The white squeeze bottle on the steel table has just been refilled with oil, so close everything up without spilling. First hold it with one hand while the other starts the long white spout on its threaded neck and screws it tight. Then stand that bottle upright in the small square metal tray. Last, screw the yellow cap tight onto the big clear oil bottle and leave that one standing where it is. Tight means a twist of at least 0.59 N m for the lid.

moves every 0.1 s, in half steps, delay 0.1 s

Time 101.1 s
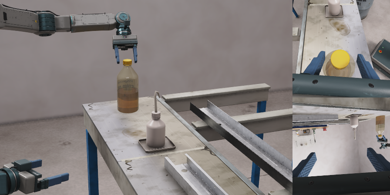C520 R436665556566517573425500567110e322666561 L480650781512571430401500484068e387609792

L488446540
L487428544
L488414540
L489402532
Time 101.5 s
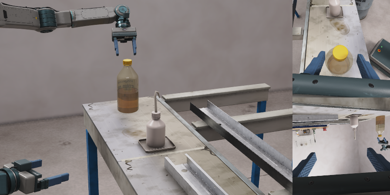C520 R436666557566517573425500567110e322666561 L479640788512571430401500483068e388604792

L489400522
L491414514
L492436509
L493464505
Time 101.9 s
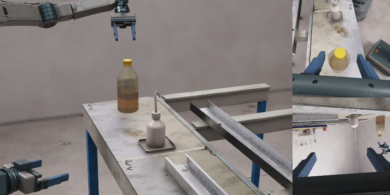C520 R436666556566517573425500567110e322666561 L478625792512571431401500483068e390599792

hold
hold
hold
hold
hold
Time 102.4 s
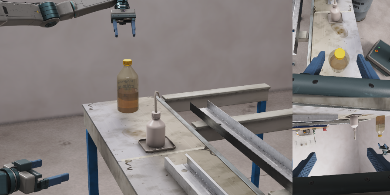C520 R436665557566517573425500567110e322666561 L478623792512571430401500483068e391599792

hold
L493496494
L491496492
hold
hold
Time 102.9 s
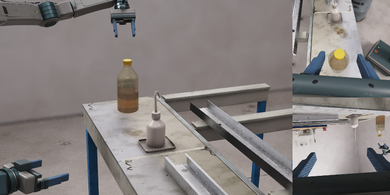C520 R436666556566517573425500567110e322666561 L478623791512571431401500484068e389598793

L493494496
hold
hold
hold
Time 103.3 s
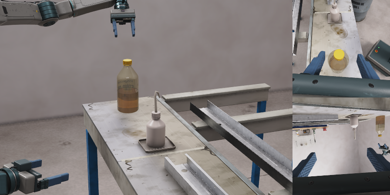C520 R436666556566517573425500567110e322666561 L478623791512571430401500483068e389598793

hold
hold
hold
hold
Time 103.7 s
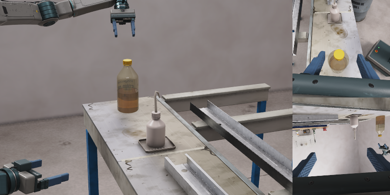C520 R436665556566517573425500567110e322666561 L478623791512571430401500483068e389598793

hold
hold
hold
hold
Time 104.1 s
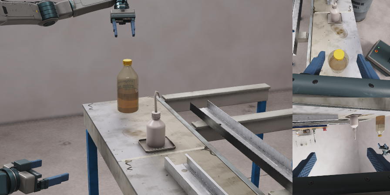C520 R436665556566517573425500567110e322666561 L478623791512571430401500483068e389598793

done
